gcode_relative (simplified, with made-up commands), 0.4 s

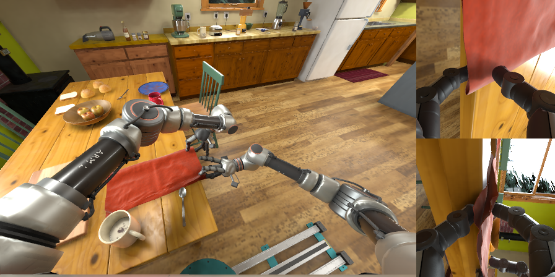R 458 23 765, -24 96 -11, -13 8 99, 13, tips 0 -16 145, 23 102 129, 0 14 147, -23 102 129. L 595 88 775, -23 63 -74, -29 69 67, 16, tips 0 16 145, 23 -103 129, 0 -17 146, -23 -103 129. Base. Head 0 45. Camera 131 0 1316, 71 0 -71, 0 -100 0

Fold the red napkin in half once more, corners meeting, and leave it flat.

T1 G91 G1 X0.1 Y0.0 Z1.0 A0.0 B0.0 C0.0 S0.0
T1 M100 (thumb) 0.0 4.1 0.0
T1 M100 (middle) 0.0 -5.7 0.1
T2 G91 G1 X0.4 Y-3.4 Z1.9 A0.0 B0.0 C0.0 S2.8
T2 M100 (thumb) 0.0 -5.5 0.0
T2 M100 (middle) 0.0 4.6 0.0
